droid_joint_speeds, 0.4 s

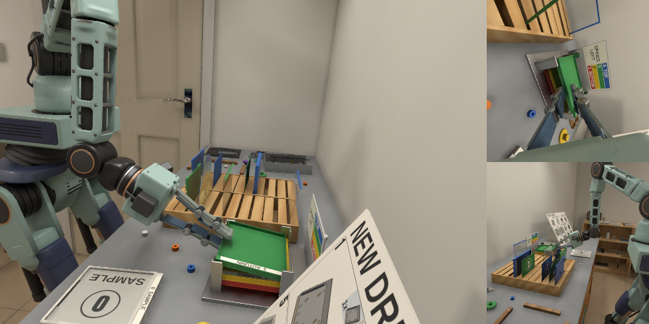R joints 39 57 -7 122 135 65 -85, 534 -255 873, 88 1 -47, 47 1 88, 17. Torso joints 410. Base. Camera 628 -742 1178, -11 95 -29, 99 14 7

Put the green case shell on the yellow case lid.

[-0.20, -0.46, 0.11, -0.26, -0.75, -1.51, 1.05, 0.88, 0.000, 0.000, 0.000, 0.000]
